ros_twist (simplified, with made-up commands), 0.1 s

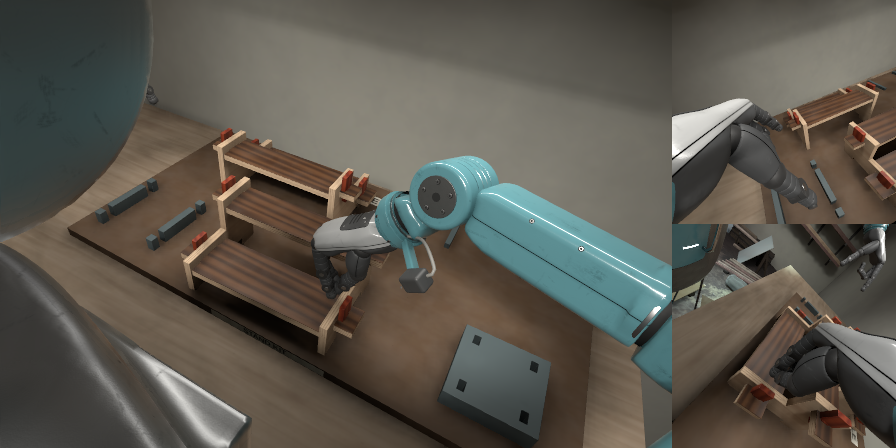R 407 -65 116, 0 0 -100, -2 100 0, 0, tips 14 48 121, 23 50 125, 3 49 125. L 446 339 238, 0 -46 -89, -100 -2 1, 67, tips 15 9 124, 15 -102 125, 6 -43 74. Camera 67 -211 547, 69 32 -65, 48 -87 8

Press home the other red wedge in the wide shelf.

right_twist: {linear: {x: 0.004, y: -0.038, z: -0.043}, angular: {x: 0.00, y: 0.04, z: 0.04}}
right_gripper: {position: 0.000}
right_thumb: {thumb_x: 0.000, thumb_y: 0.000, thumb_z: 0.000}
right_index: {index_x: 0.000, index_y: 0.000, index_z: 0.000}
right_middle: {middle_x: 0.000, middle_y: 0.000, middle_z: 0.000}
left_twist: {linear: {x: 0.000, y: 0.000, z: 0.000}, angular: {x: 0.00, y: 0.00, z: 0.00}}
left_gripper: {position: 0.067}
left_thumb: {thumb_x: 0.000, thumb_y: 0.000, thumb_z: 0.000}
left_index: {index_x: 0.000, index_y: 0.000, index_z: 0.000}
left_middle: {middle_x: 0.000, middle_y: 0.000, middle_z: 0.000}
